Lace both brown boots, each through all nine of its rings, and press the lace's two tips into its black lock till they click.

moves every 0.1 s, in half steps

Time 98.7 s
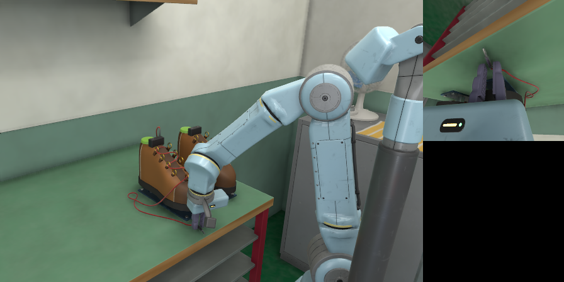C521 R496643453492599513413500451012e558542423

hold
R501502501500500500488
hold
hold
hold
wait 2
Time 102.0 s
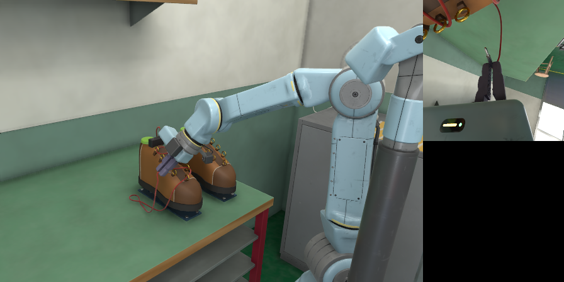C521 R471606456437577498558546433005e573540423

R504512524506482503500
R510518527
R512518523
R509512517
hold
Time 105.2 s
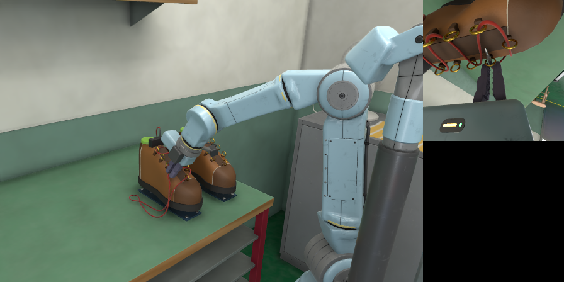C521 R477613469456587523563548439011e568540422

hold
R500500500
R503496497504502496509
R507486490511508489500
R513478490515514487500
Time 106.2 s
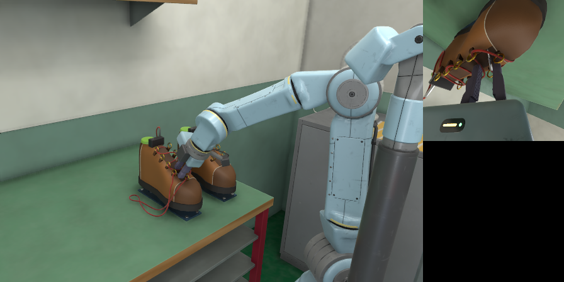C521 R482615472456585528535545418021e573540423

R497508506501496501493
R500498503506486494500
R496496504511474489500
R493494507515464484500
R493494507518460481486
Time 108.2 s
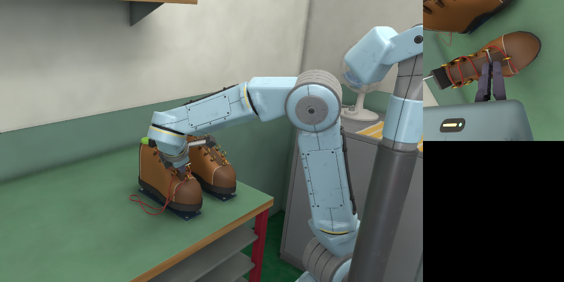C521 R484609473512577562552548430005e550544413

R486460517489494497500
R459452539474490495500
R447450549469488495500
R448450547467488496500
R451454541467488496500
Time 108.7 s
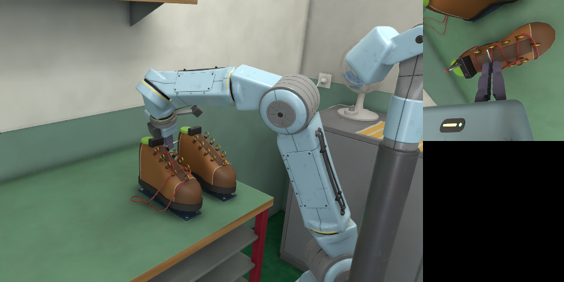C521 R473596483511590542561527425005e539547418

R447462537467486496500
R448470530469486495500
R446484520467486493500
R449496512469486495500
R470512510477490497500
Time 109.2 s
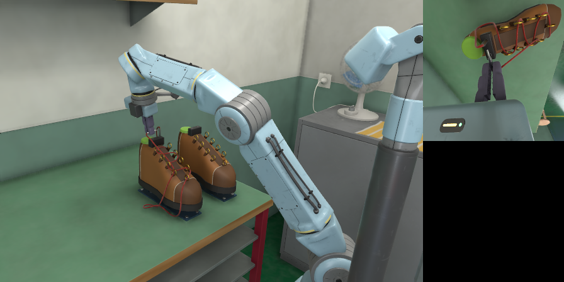C521 R460591490512598515571503430005e519560434

R494522506489496500500
R506522503494498500500
R507518504
R506508503
hold
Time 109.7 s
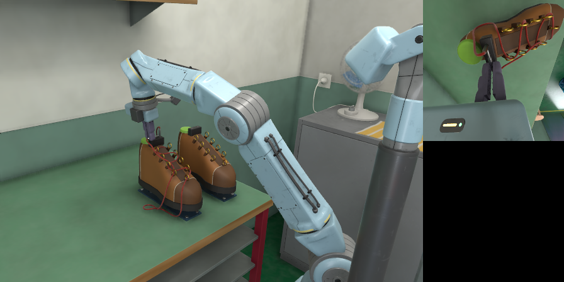C521 R460596490511599512572500431005e518561436

hold
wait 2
R501500501500502500510
R501500501500500500507
hold
hold
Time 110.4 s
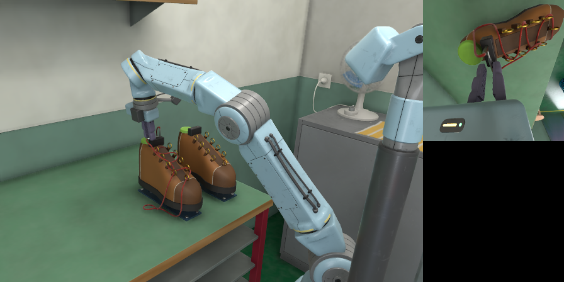C521 R461596491511599512572500431013e519561436

R499500499
R499498496494502506500
R497500492489502511500
R496500490485500516500
R493502490485500516500
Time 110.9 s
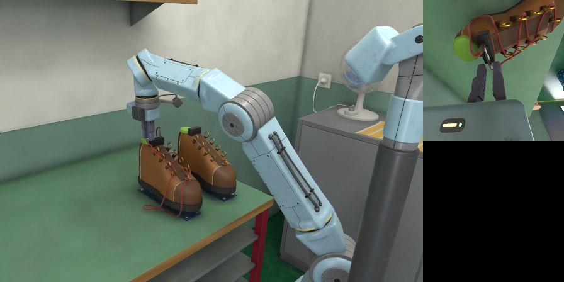C521 R460596489503600503572500430013e521559437

R494502497
R496502501497500503500
R496502501
R499500501
hold
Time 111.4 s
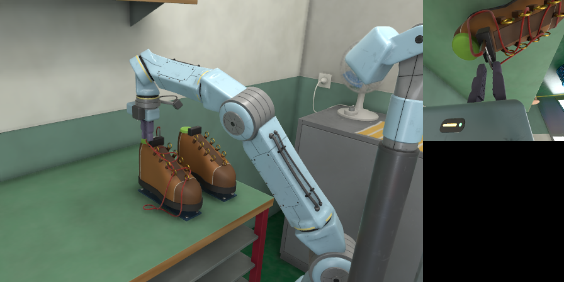C521 R459596489500600500571500430013e521559438

R500500500500500500487
hold
hold
hold
hold
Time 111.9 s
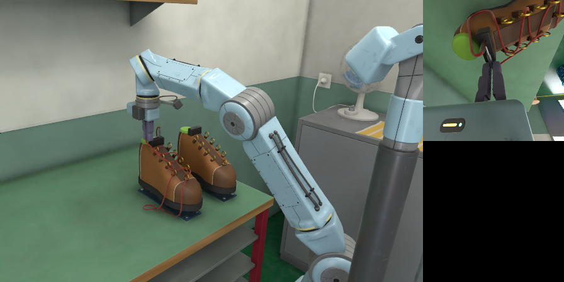C521 R459596489500600500571500430004e521559438

hold
hold
hold
R496488496497502503500
R493474493494508509500e499502501
R500464494492528514500e510492496
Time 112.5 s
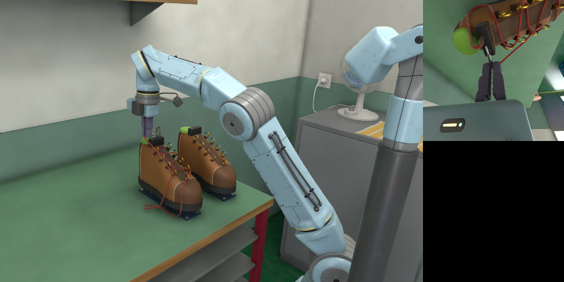C521 R458592488496600498567501426004e521559438

R513460498492550517500e527480487
R531462505496572518500
R544466510497586517500
R547470512500588514500
R550470515500590511500
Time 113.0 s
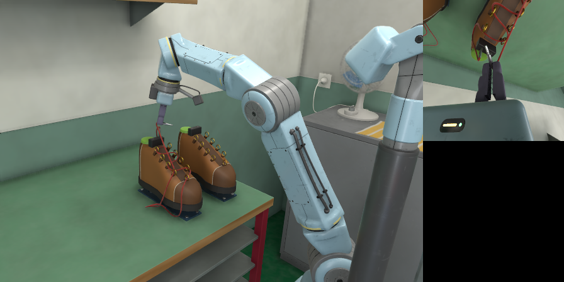C521 R468583490480598505499505400004e533551431

R550470512499590513500e539478463
R550472515500592514500
R550478515500592514500
R548488517499588518500
R543506517499582521500
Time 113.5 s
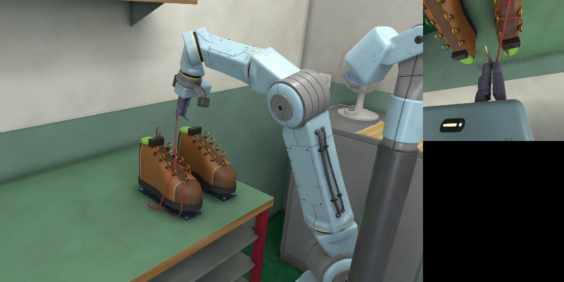C521 R482577494476594523424496435005e544546422

R538520518499578524500e537486471
R534530519499578527500e532490470
R536532518500580528500e531492471
R538532518499580530500e518496467
R538532518499582530500
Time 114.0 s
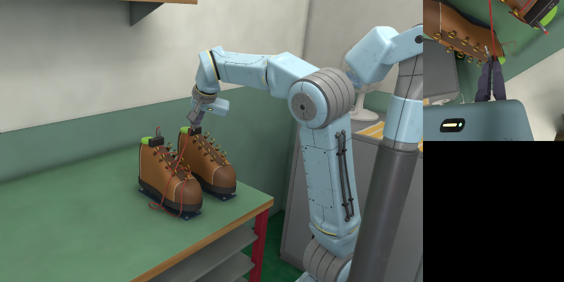C521 R491585499475589539403475495005e553543414

R543536519500588531500
R540534517499584530500
R531536508502574527500
R510542487503554517500
R488546466503534508500
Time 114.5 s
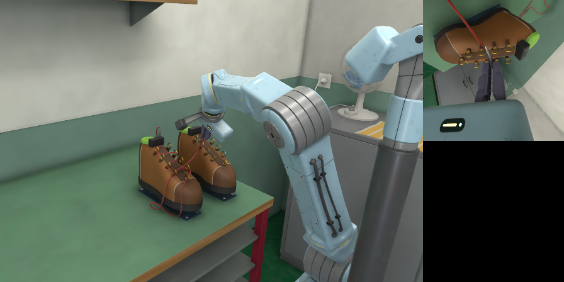C521 R499595501487583554432453557005e538550398

R471546455503518503500
R466542455503508500500
R470530468
R481518482500500497500
R493508493
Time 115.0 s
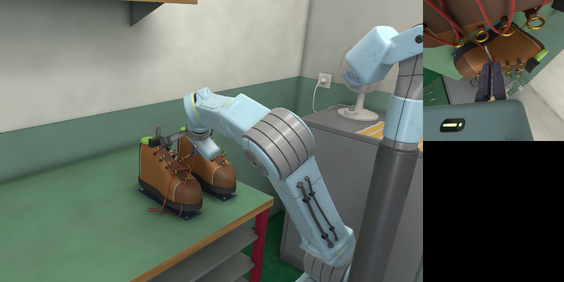C521 R492605492492582556438451561005e529557388

R497502497
hold
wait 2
R497502500
R494504497499498501500
R493506496496496504500
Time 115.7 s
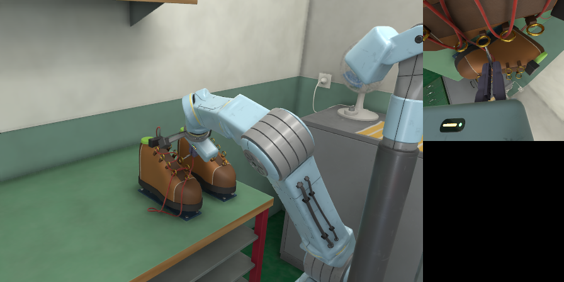C521 R490606491490583556437452561005e529557388

R493504496496496504500
R490506496493494507500
R490510496486488514500
R493510499482486519500
R491508497482486519500
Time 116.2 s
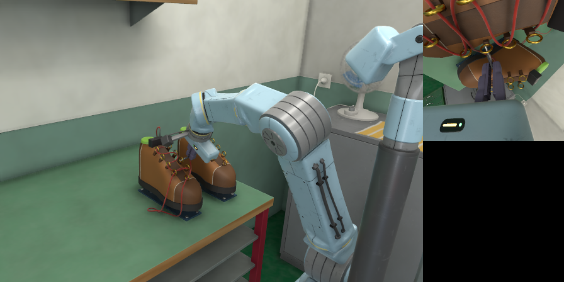C521 R488608490476586544437451561005e537551395

R489508494482486516500
R489506494485490513500
R490504493490494510500
R493502493496496504500
R491500492
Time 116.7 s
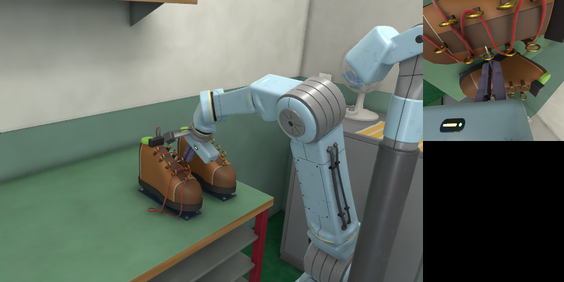C521 R485609488465588534437452561005e545546403

R491500492
R494502494
hold
hold
hold
R500502500500500500510
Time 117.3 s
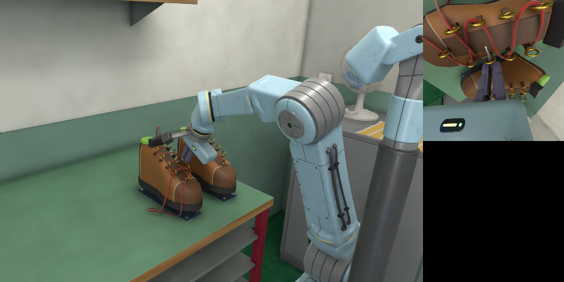C521 R484609487465588534437452561005e545547403

R499500501500500500506
R499500501
hold
R503492497500500500509
R506476491
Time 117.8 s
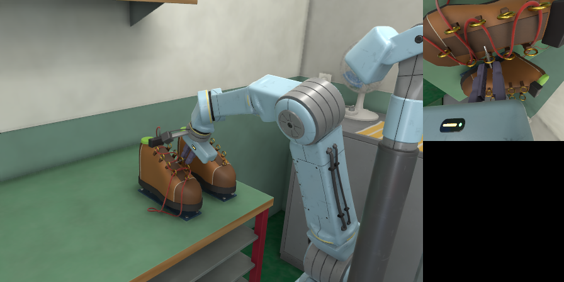C521 R485608487465588534437452561015e545546402

R497472480503502497511
R476486468508506491500
R466510475511508491500
R475530497510508493500
R489530511506504494500
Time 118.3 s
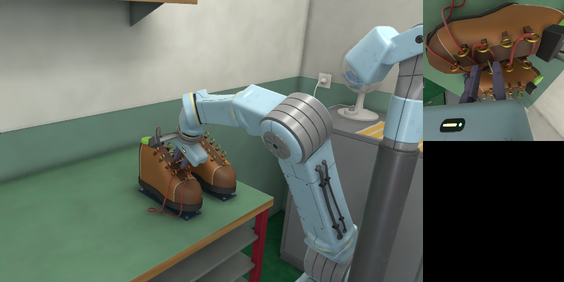C521 R479609483473587542437451561023e537552393

R496518504501500499500
R503504500499498501500
hold
hold
R501502501500500500477
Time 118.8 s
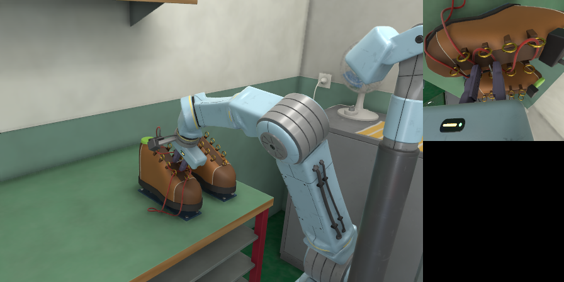C521 R479610483473587541437452561023e536552393

hold
hold
R501500501
hold
hold
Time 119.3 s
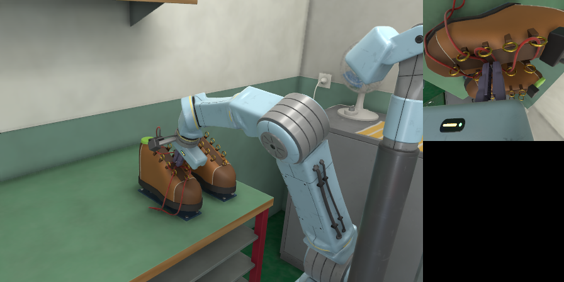C521 R479610483473587541437452561004e536552394

hold
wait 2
R500500500500496500500
R499500493500474497500
R497502483500454497500
R496498479485456507500
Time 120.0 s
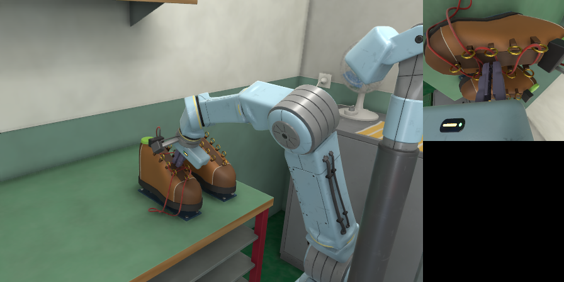C521 R479610481467587535426452548004e543548399

R493494476469468517500
R494488477463476520500
R496484476469480517500
R498474482480488511500
R503466491496490501500
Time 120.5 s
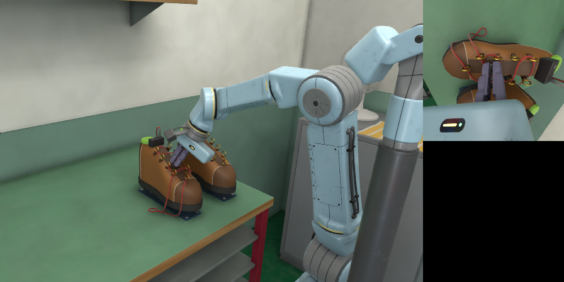C521 R478607476449586504423453544005e559542416

R506458500514464489500
R504452510530434479500
R495460520534424474500
R482470524532428473500
R473474527532428470500
